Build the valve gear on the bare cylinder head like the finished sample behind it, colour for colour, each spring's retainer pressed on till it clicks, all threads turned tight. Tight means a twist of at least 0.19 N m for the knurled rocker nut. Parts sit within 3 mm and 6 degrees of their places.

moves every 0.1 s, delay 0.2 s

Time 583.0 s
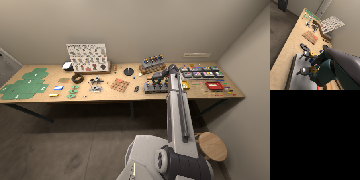C555 R547677396500600499415501553016t514531622i524562623m505562622r492529570l484530561e568625361

R501500500500552499500
R501501500500552499500
R501501499500552498500r500500497l500501500
R501501500500551498500
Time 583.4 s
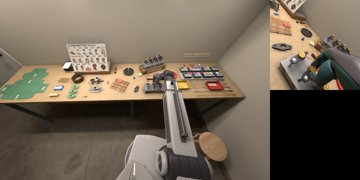C555 R547677396499600498476501597016t514531622i524562623m505562622r492528566l484530557e555625346

R501501500500552498500
R501501500500552498500
R502501500499551498500
R502501500499552499500
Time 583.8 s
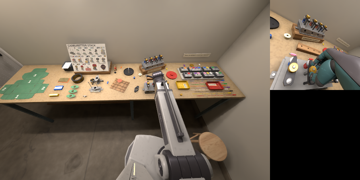C555 R547676396499600500552501585016t515531622i524563623m505563622r492528565l483531557e538625346

R501500500499552499500
R501500500498551499500
R501500500498552499500
R501500500499552500500
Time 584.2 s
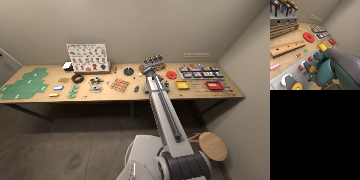C555 R547676396499600501597501524016t515531622i524563623m505562622r492528565l483531557e525625361

R501500500499547500500
R501500500498529500500
R502500500499509500500
hold
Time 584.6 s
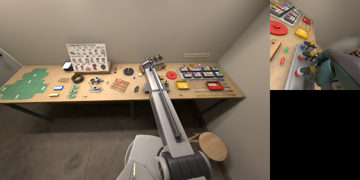C555 R547677396500600501586501449016t515531622i524563623m505562622r492528565l483531557e525625381

hold
R501499499t501510497i499494499m500496499
Rt500501500i500501500m500501500r500500501
R501498500t500499500r500500501
R501498500500496500500i500501500r500500499
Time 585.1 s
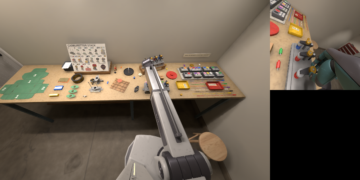C555 R547676396500600500582500442017t515530622i524563623m505562623r492528565l483531557e526626384

R501499500500478500500i500501500m500501500r500500499
R501499500500459501500t500500499i500501500
R501499499501450501500t500497500i500504500m500504500
R501500500501448500500t500496499i500503499
